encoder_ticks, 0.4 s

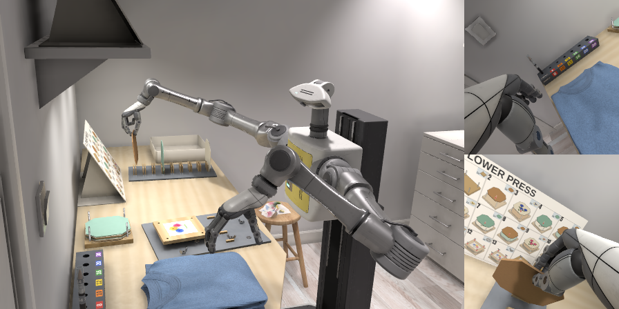R joints 62 82 -38 65 85 -77 7, 663 -676 220, -6 7 -100, 99 -15 -7, 0, tips 17 42 134, 25 58 135, 7 58 135, -11 43 69. L joints 11 84 23 130 82 -91 40, 489 463 230, 0 0 -100, -100 0 0, 104, tips 9 10 133, 25 -112 135, 7 -113 135, -11 -113 131. Torso joints 577. Base. Camera 777 1433 772, -26 -92 -30, -96 27 2
2755,2986,1621,2792,3018,1168,2128,0,17,42,134,25,58,135,7,58,135,-11,43,69,2169,3002,2305,3528,2977,1010,2505,104,9,10,133,25,-112,135,7,-113,135,-11,-113,131,577,0,0,2048

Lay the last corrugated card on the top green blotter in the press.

2863,2932,1588,2824,2989,1000,2410,0,18,52,131,24,52,133,6,53,133,-11,43,65,2169,3001,2306,3528,2977,1010,2505,104,9,10,133,25,-112,135,7,-113,135,-11,-113,131,577,0,0,2048
